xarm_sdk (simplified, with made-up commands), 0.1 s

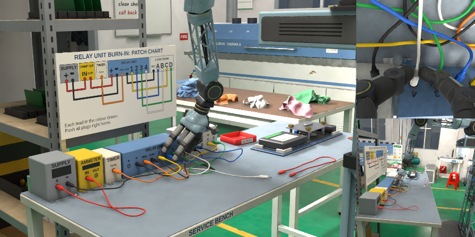R 784 -22 56, 34 15 -93, -21 97 9, 5, tips 0 -15 174, 30 96 176, 0 13 177, -30 95 176. Base. Camera -629 1091 571, 78 -59 -21, -61 -79 -1
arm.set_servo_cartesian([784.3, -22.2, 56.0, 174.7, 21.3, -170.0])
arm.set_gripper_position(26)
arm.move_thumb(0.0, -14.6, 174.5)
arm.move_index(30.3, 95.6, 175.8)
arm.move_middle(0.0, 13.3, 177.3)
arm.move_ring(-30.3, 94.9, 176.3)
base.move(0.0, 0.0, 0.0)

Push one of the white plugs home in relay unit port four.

arm.set_servo_cartesian([789.9, -22.1, 57.9, 174.7, 21.7, -170.0])
arm.set_gripper_position(0)
arm.move_thumb(0.0, 9.1, 162.2)
arm.move_index(30.3, 95.7, 175.9)
arm.move_middle(0.0, -24.7, 154.3)
arm.move_ring(-30.3, 95.4, 176.1)
base.move(0.1, 0.0, 0.0)
